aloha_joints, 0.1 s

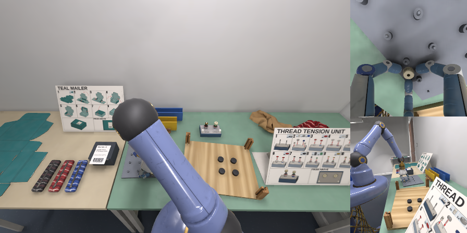R joints -35 41 -19 122 33 22 68, 416 120 9, 0 -1 -100, 21 -98 1, 33, tips 0 -25 132, 21 13 132, -21 12 132. Torso joints 580. Base. Camera 18 126 789, 69 -22 -69, -31 -95 0
[-0.612, 0.720, -0.324, 2.136, 0.580, 0.377, 1.178, 0.23, 0.000, -0.025, 0.132, 0.021, 0.013, 0.132, -0.021, 0.012, 0.132, 0.580, 0.000, 0.000, 0.000]

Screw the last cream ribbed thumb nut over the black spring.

[-0.612, 0.720, -0.324, 2.136, 0.580, 0.377, 1.178, 0.17, 0.000, -0.019, 0.132, 0.017, 0.011, 0.132, -0.017, 0.010, 0.132, 0.580, 0.000, 0.000, 0.000]
